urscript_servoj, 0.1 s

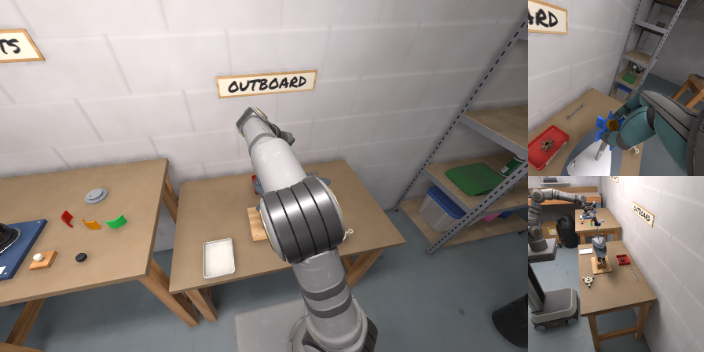R joints -44 21 -42 88 -30 57 116, 570 -28 425, 45 1 -89, 4 -100 1, 12, tips 13 22 104, 13 55 105, 6 38 53. Torso joints 574. Base. Head -12 44. Camera 20 142 850, 70 -15 -69, -21 -98 0
servoj([-0.7653, 0.3708, -0.7359, 1.5428, -0.5313, 0.9982, 2.0252])
rq_move(217)
set_thumb([0.013, 0.022, 0.104])
set_index([0.013, 0.055, 0.105])
set_middle([0.006, 0.038, 0.053])
set_torso([0.574])
set_base([0.000, 0.000, 0.0000])
set_head([-0.2083, 0.7680])

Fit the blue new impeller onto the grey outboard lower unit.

servoj([-0.7719, 0.3632, -0.7380, 1.5963, -0.5485, 0.9452, 2.0398])
rq_move(255)
set_thumb([0.015, 0.040, 0.098])
set_index([0.016, 0.037, 0.099])
set_head([-0.2070, 0.7675])
